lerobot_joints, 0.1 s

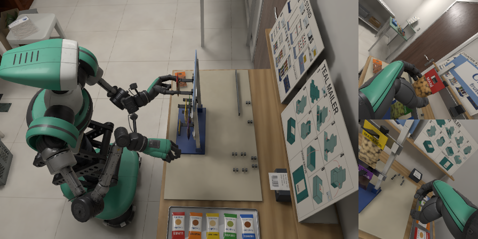R joints 59 50 -14 124 46 -97 35, 545 -256 1033, 26 1 -97, 97 0 26, 30, tips 15 24 125, 23 69 125, 7 69 125, -10 40 66, -21 39 59. L joints 42 -2 -45 117 -68 -97 132, 556 83 1059, 100 0 -3, 0 -100 0, 51, tips 14 -6 124, 24 -72 126, 6 -72 125, -10 -43 56, -22 -42 51. Torso joints 167. Base. Camera 685 -817 2079, -9 57 -82, 100 4 -7
{"right_j1.pos": 58.6, "right_j2.pos": 49.8, "right_j3.pos": -14.3, "right_j4.pos": 124.1, "right_j5.pos": 45.5, "right_j6.pos": -96.5, "right_j7.pos": 34.7, "right_grip.pos": 31, "right_thumb_x.pos": 15.2, "right_thumb_y.pos": 24.1, "right_thumb_z.pos": 124.5, "right_index_x.pos": 23.4, "right_index_y.pos": 69.0, "right_index_z.pos": 125.5, "right_middle_x.pos": 6.6, "right_middle_y.pos": 69.4, "right_middle_z.pos": 125.1, "right_ring_x.pos": -9.7, "right_ring_y.pos": 40.1, "right_ring_z.pos": 66.0, "right_little_x.pos": -21.1, "right_little_y.pos": 39.0, "right_little_z.pos": 59.2, "left_j1.pos": 42.1, "left_j2.pos": -2.0, "left_j3.pos": -44.8, "left_j4.pos": 117.1, "left_j5.pos": -67.7, "left_j6.pos": -97.5, "left_j7.pos": 132.4, "left_grip.pos": 54, "left_thumb_x.pos": 14.4, "left_thumb_y.pos": -5.6, "left_thumb_z.pos": 124.3, "left_index_x.pos": 24.0, "left_index_y.pos": -71.8, "left_index_z.pos": 125.7, "left_middle_x.pos": 6.2, "left_middle_y.pos": -72.3, "left_middle_z.pos": 125.2, "left_ring_x.pos": -10.1, "left_ring_y.pos": -43.1, "left_ring_z.pos": 55.8, "left_little_x.pos": -21.9, "left_little_y.pos": -42.2, "left_little_z.pos": 51.2, "t1.pos": 167.1, "forward.pos": 0.0, "left.pos": 0.0, "turn_left.pos": 0.0}

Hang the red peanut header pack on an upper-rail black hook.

{"right_j1.pos": 58.6, "right_j2.pos": 49.8, "right_j3.pos": -14.4, "right_j4.pos": 124.1, "right_j5.pos": 45.5, "right_j6.pos": -96.5, "right_j7.pos": 34.7, "right_grip.pos": 31, "right_thumb_x.pos": 15.2, "right_thumb_y.pos": 24.2, "right_thumb_z.pos": 124.6, "right_index_x.pos": 23.5, "right_index_y.pos": 69.0, "right_index_z.pos": 125.5, "right_middle_x.pos": 6.6, "right_middle_y.pos": 68.7, "right_middle_z.pos": 125.6, "right_ring_x.pos": -9.8, "right_ring_y.pos": 40.2, "right_ring_z.pos": 65.9, "right_little_x.pos": -20.9, "right_little_y.pos": 39.0, "right_little_z.pos": 59.2, "left_j1.pos": 42.2, "left_j2.pos": -2.0, "left_j3.pos": -44.4, "left_j4.pos": 116.0, "left_j5.pos": -67.5, "left_j6.pos": -96.7, "left_j7.pos": 133.5, "left_grip.pos": 38, "left_thumb_x.pos": 15.4, "left_thumb_y.pos": -19.7, "left_thumb_z.pos": 123.4, "left_index_x.pos": 23.2, "left_index_y.pos": -64.7, "left_index_z.pos": 124.0, "left_middle_x.pos": 6.5, "left_middle_y.pos": -67.1, "left_middle_z.pos": 123.2, "left_ring_x.pos": -10.2, "left_ring_y.pos": -43.4, "left_ring_z.pos": 55.6, "left_little_x.pos": -21.2, "left_little_y.pos": -41.4, "left_little_z.pos": 51.7, "t1.pos": 167.1, "forward.pos": 0.0, "left.pos": 0.0, "turn_left.pos": 0.0}
